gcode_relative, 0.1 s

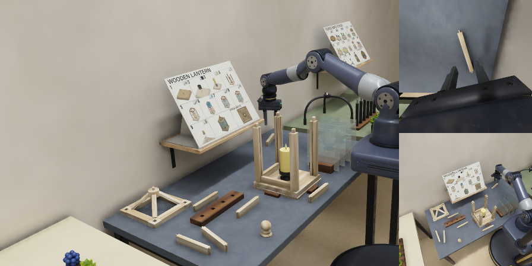R 701 -158 824, -1 1 -100, 96 29 -1, 40. Base. Camera -384 1561 1462, 65 -70 -31, -75 -65 -9

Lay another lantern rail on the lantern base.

G91 G1 X0.7 Y-1.0 Z-9.8 A0.0 B0.0 C0.2 S39.9
